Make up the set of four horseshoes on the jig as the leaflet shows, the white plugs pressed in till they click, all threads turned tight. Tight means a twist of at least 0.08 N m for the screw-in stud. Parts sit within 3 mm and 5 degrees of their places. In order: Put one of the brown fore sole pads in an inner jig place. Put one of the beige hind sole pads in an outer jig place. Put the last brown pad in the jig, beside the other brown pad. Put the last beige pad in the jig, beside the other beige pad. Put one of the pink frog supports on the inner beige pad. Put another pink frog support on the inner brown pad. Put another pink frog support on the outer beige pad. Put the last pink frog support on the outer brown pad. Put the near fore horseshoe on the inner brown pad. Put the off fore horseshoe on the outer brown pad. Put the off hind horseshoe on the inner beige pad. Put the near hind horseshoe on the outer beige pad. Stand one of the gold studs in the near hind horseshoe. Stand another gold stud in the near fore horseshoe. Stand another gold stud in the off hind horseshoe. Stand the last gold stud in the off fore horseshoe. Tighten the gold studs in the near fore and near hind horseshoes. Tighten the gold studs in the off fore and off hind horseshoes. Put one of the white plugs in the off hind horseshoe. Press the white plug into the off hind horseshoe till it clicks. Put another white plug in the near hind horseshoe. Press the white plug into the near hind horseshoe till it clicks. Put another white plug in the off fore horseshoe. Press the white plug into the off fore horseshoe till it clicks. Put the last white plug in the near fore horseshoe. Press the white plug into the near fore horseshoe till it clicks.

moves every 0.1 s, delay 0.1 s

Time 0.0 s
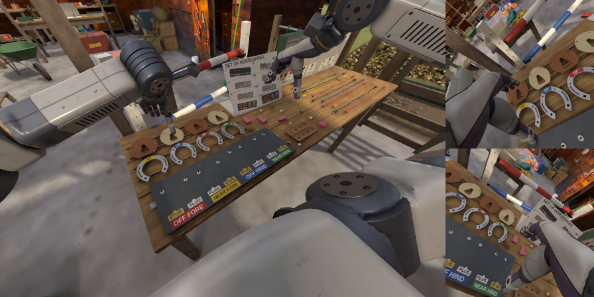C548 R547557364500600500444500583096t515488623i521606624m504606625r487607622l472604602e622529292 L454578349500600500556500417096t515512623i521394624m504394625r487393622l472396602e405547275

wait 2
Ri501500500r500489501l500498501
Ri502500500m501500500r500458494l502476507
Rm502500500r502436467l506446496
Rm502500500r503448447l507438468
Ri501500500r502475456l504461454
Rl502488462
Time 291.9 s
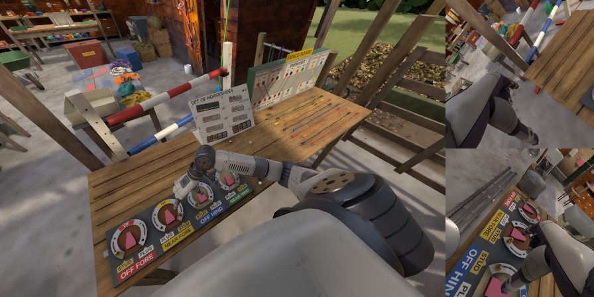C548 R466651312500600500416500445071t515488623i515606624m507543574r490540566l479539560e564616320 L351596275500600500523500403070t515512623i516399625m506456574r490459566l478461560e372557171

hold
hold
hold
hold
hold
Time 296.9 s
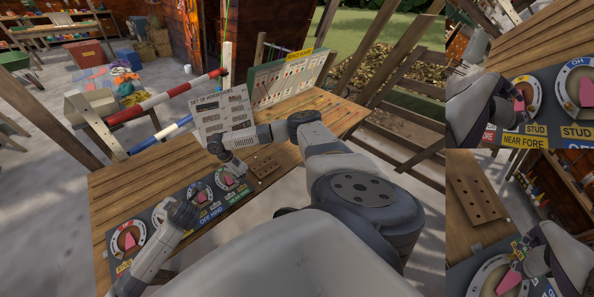C548 R520661347500600500591500458011t515528624i515565626m506543574r490540566l479539560e567581343 L454659302500600500585500448011t515471624i515435626m506456575r490460566l479461560e427633225

hold
hold
hold
R500504499500499500500 L499504501
R499508499 L499508501501500499500
R499512499 L499512501
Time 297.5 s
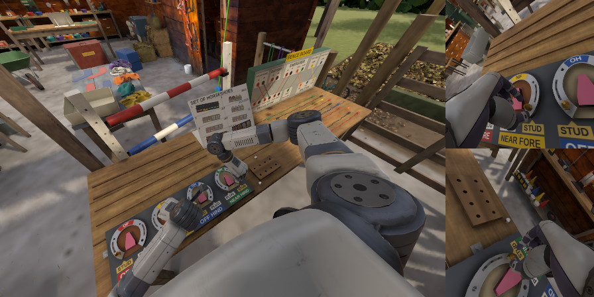C548 R520661347500600500591500458011t515528624i515565626m506543574r490540566l479539559e567581343 L454661303500600500585500448011t515471624i515435626m506456575r490460566l479461560e428633224

R499512500501500500500 L499513500
R500511500 L500511500
R500508500 L500508500
R500504500 L501504500
hold
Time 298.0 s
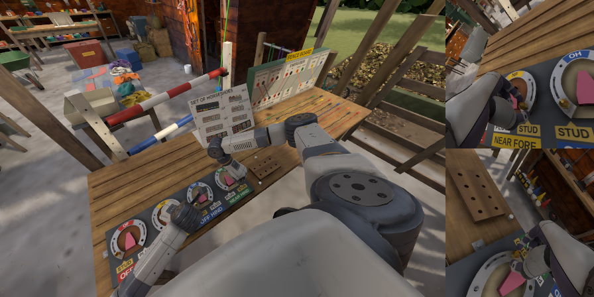C548 R519667347500600500591500458011t515528624i515565626m506543574r490540566l479539559e566583343 L454667303501600500585500448011t515471624i515435626m506456575r490460566l479461560e428634222

hold
Rt500505500i501494500 Lt500494500i500506500
hold
Rt500505500i501493500 Lt500494500i501506500
Rt500504500i500498499 Lt500495500i500501500
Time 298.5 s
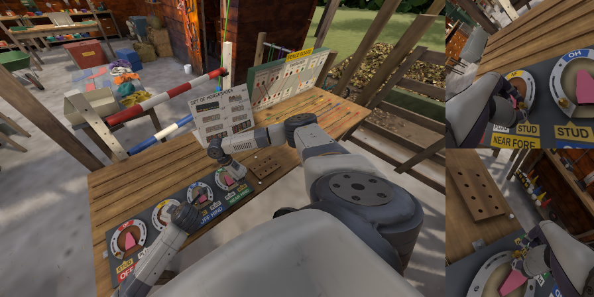C548 R519667347500600500591500458006t515532624i516562626m506543574r490540566l479539559e566583343 L454667303501600501586500448005t515467625i515438626m506456575r490460566l479461560e428634222

Rt500502499i501495498 Lt500495498i501507498m500500499
Rt500508498i501490497m500500498r500501498l500500499 Lt501490497i502513496m500500497r500500497l500500498
Rt501513495i502485495m500500497r500500497l500500497 Lt501486495i503517494
Rt501514496i502484495m500500497l501500497 Lm500500497r500500497l500500497
Rm500500497r500500497 Lt502485495i503516494m500500497r500500497
Rm500500497r500500497l501501497 Lm500500497r500500497l501500498
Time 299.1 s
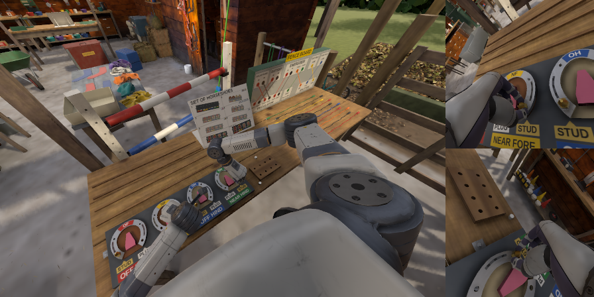C548 R519667347500600500591500458003t515533624i516560626m506544572r490540564l479539557e566583343 L454667303501600501586500448002t515466624i516440626m506456572r490460563l479460557e428634222

Rm500500497 Lm500500497r500500497l501499498
Rm500500497r500500497
Rm500500497r500500497l500500498 Li502515495m500500497r500499497l500500498
hold
R500500500500512500500m500500497r500501497l500500498 L500500501500512500500m500500497r500499497l500500498
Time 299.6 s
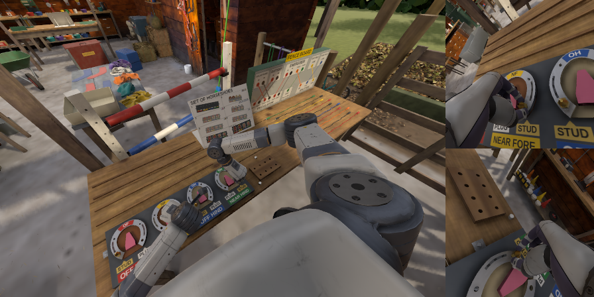C548 R519667347500600500591500458003t515533624i516559626m506544567r490540559l479540553e566583343 L454667303501600500586500448002t514465624i517440626m506456567r490459559l479460554e428634222

R500500500500534500500 L500500501500533500500e463489490
R500500501500552500500 L499500500500550500500t503486495m500500497r499499498l500499498
R500500501500560500500m500501498r499501499l500501499 L499500499500558500500e436472486
R500500501500561500500 L500500499500559500500
R501500501500562501500e533495489 L500500500500560500500
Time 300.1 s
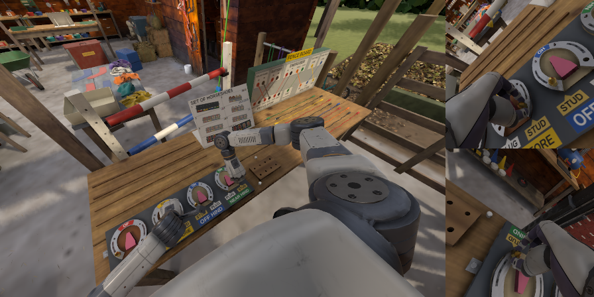C548 R519667347501600501545500411004t515533624i516559626m506545564r490541557l479541552e570585341 L454667303500600500537500407002t515466624i517441626m506456563r490458556l478459551e411628218

R501500501500562501500m500500499r500502499l500501499 L500500500500560499500
R501500501500561501500 L500500499500559499500
R501500501500558501500 L500500499500556499500
R501500501500553501500 L500499500500552499500
R501500500500550501500e534482483 L499499500499548499500t504485495m500499500r500498500l500499499
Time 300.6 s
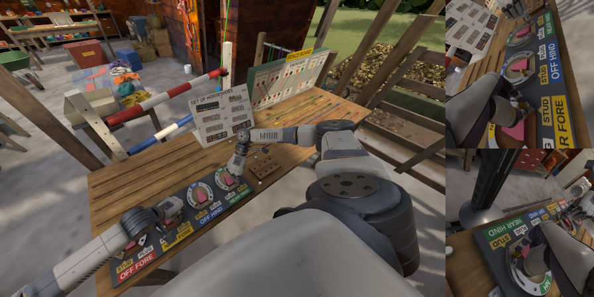C548 R519667347501600500442500419004t515533624i516559626m507545563r490543556l478542551e591581332 L454667303499600500437500422002t514465624i517441626m506456563r490458556l478459551e385603225

R501500500500547501500t502514496 L499499501499545500500
R501500500501546500500 L499500501500544500500
R501499499501543500500 L500499500500542499500
R501500499501536500500 L501499500500536499500
R500500499500530501500 L501499500499530499500
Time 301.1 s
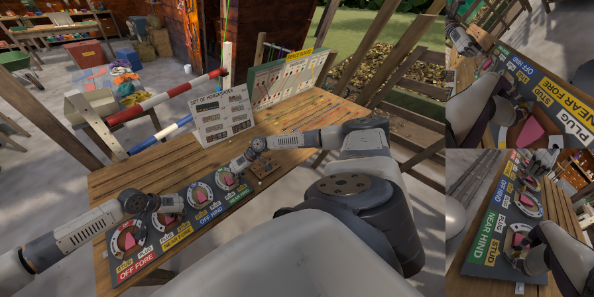C548 R519667347501600500404501473004t515533624i516559626m507545563r490543556l478542551e601574327 L454667303499600500403499476003t516466624i517441626m506455563r490456556l478458551e383593237

R500500500500526501500 L501499500500526499500
R500500500500526500500 L501499500500525500500
R500500499500525500500 L500499500500524500500
R500500499500524500500 L500499500500523500500
R500500499500523500500 L500499500500522500500
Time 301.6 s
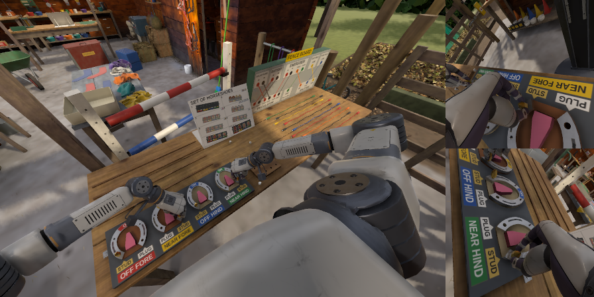C548 R520667347501600500401501517004t516533624i516559626m507545563r490543556l478542551e605570324 L454667303500600500402500519003t516466624i517441626m506455563r490456556l478458551e389594246

R500500499500523500500e507508490 L500499500500522501500e512495520
R500500500500524500500 L500499500500522501500
R500500500500525500500e506515488 L500500500500524500500
R500500501500531500500 L500500500500530500500
R500499501501538500500 L500500500500536500500
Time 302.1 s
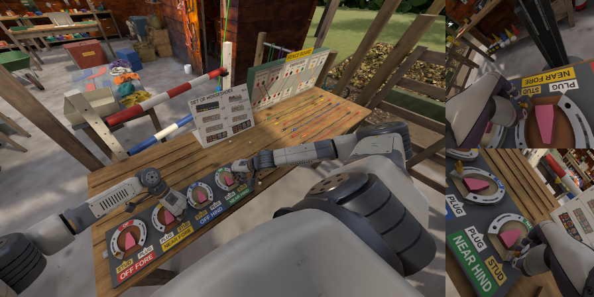C548 R519667347501600499415501553003t516533624i516559626m507545563r490543556l478542551e608573320 L454667303500600500416500554003t516466624i517441626m506455563r490456556l478458551e394592254

R500499501501544501500 L500499500500542501500e526491530
R500499501501551501500 L501500500500549501500
R500500501501558500500t501509497i502491497 L500499500500555501500t502490497i500510497
R500500501500562500500t500502499i500498499 L500499500500558500500t500498499i500502499e532489528
R499499500500555500500t500499500i500502500 L500499500500553500500t500502500i500499500
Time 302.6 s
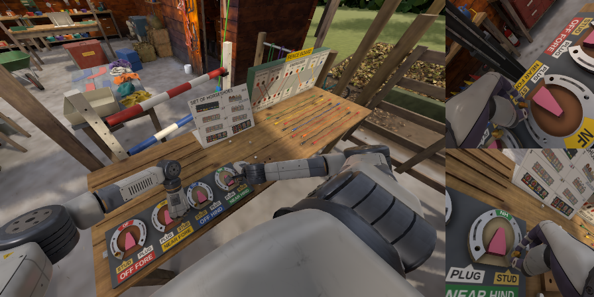C548 R519667347499600500492500600005t516532625i516559626m507545563r490543556l478542551e602595313 L454667303500600500489500599004t517466624i516440626m506455563r490456556l478458551e410588270

R499499499500534499500t500497500i499504500 L500499500500533501500t499503500i501497500e515496510
Rt500496500i499506500m500500501r500500501l500500501 Lt499505500i500494500m500500501r500501501l500500501
Rt500496500i499505500m500498504r500498504l500498504 Lt499505500i499495499m500502504r500502503l500502504
Rt500499500i500503500m500499507r500499503l501497504 L500501500500500500500t499503500i499497499m500501503r500504505l501503504
Rm500499505r500498506l500499504 Li499500500m500501507r500501505l501501503
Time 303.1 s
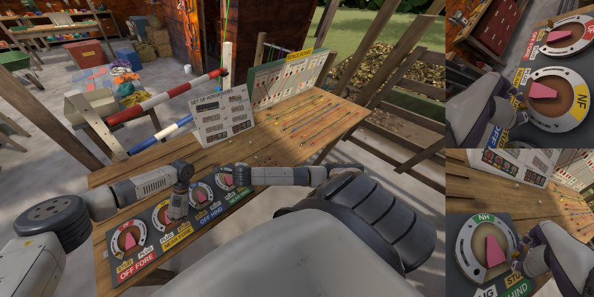C548 R520667347500600500521500598012t515527625i515566626m507544565r490542558l478541553e596604311 L454667303499600500518500598012t516472624i516434625m506456565r490458558l478459553e414587272

Rr500499505l500500502 Lt499499500m500500505r500501503l501502503
Ri500499500m500500502r500500504l500500502 Lm500500503r500500502l501501503
Rr500500502 Lm500500502r500500502
Rm500500502r500500502l501500502 Lm500500502r500500502
R499500500m500500502 Lr500500502l500500502
Rm500500502r500500502l500500502 Lm500500502r500500502
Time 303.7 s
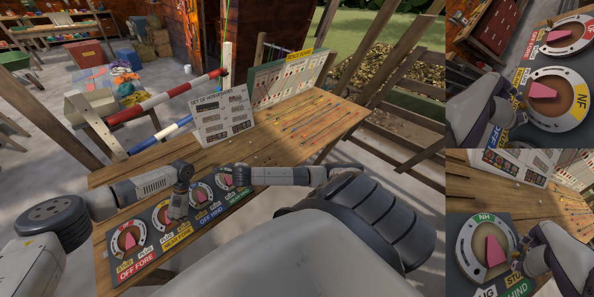C548 R519667347500600500521500598011t515528625i515566626m507543571r490540565l478539557e596604311 L454667303500600500518500598011t515472624i515434626m507457572r490460564l479462557e414588272

Rm500500502l500500502 Lm500500502r500500502
Rm499500502 Ll500499501
hold
L500500500500499500500
R500500500500484500500m500501501 L500500500500484500500
R500500500500462500500 L500500500500463500500
R501500500500445500500 L500500500500447500500e475511479
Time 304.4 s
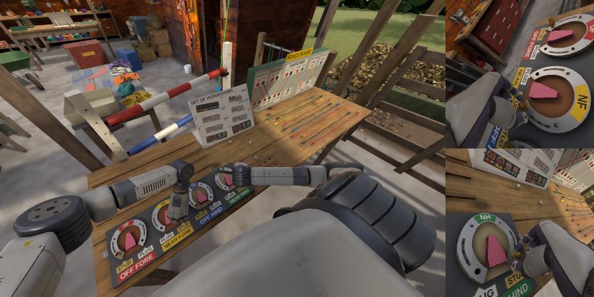C548 R519667347500600500516500599011t515528625i515565626m506543574r490541566l478540559e597603312 L454667303499600500512500599011t515472624i515434626m507457574r490460566l478461559e413588272

R500500499500440500500 L500500500500442500500
R500500499499443500500 L500500500500445499500
R500499499499449500500 L499500499500451499500e470508469
R500499500499454501500 L499499500500457499500
R500499500500462501500 L500499500500464500500
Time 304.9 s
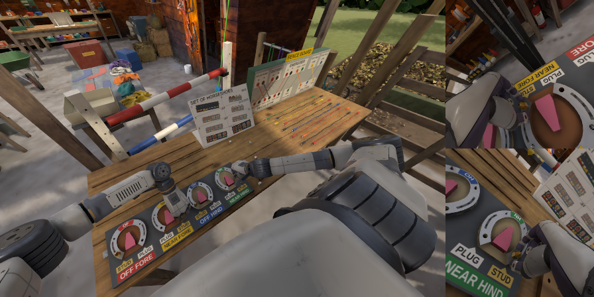C548 R519667347501600499427501568011t515528625i515565626m506544574r490541566l478540559e608577318 L454667303499600500426500568011t515472624i515434626m507457574r490460566l478461560e398593257

R501499501500470501500 L501500500500471500500
R501500501500475501500 L501500500501476500500
R501500501500477501500 L500500500501478500500
R500500501500477500500 L500500500500478499500e487501483
R500500500500476500500e493496509 L500501499500477499500
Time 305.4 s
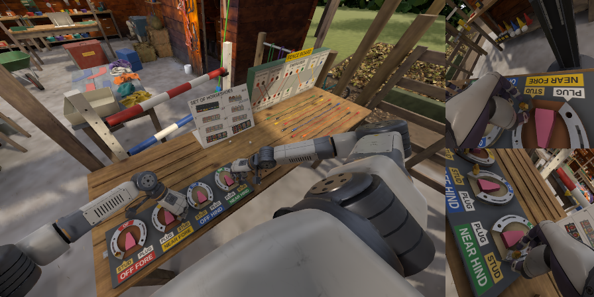C548 R519667347500600500405500531011t515528625i515565626m506544574r490541566l478540559e607572321 L454667303499600500405499531011t515472624i515434626m507457574r490460566l478461560e392595248

R499500499500474500500 L499500500500476500500
R499499500500473500500 L500500499500475500500
R499500499499473500500 L500500500500475500500
R500500499499470500500 L500500500500472500500
R500500499500461500500 L500500500500463500500e490506472
